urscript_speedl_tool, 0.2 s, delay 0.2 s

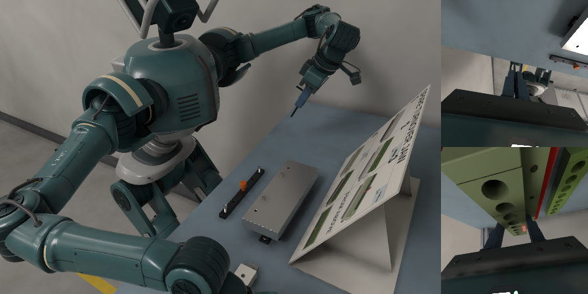R 66 485 165, 54 77 -34, 54 0 84, 45. L 199 415 836, -36 90 25, -55 1 -83, 5. Base. Camera 586, -4 55 83, 100 6 0

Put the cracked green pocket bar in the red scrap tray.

speedl(in_tool([0.000, 0.000, 0.000, 0.00, 0.00, 0.00]), a=5) # right
rq_move(174) # right
speedl(in_tool([0.000, 0.000, 0.000, 0.00, 0.00, 0.00]), a=5) # left
rq_move(255) # left
set_base([0.000, 0.000, 0.00])
